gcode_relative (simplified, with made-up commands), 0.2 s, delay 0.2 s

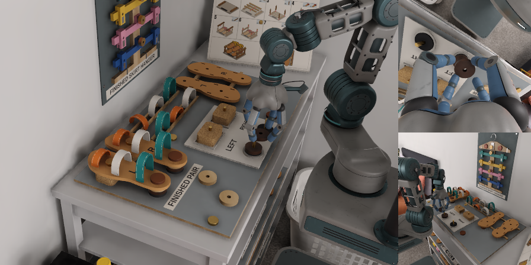R 344 16 107, 0 1 -100, 18 98 1, 62, tips 0 -41 158, 33 0 163, 0 40 157, -32 0 163. Base. Camera 37 1078 876, 34 -73 -59, -88 -47 6

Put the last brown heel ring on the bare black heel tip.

G91 G1 X7.6 Y-43.0 Z-1.3 A0.0 B0.0 C0.0 S61.8
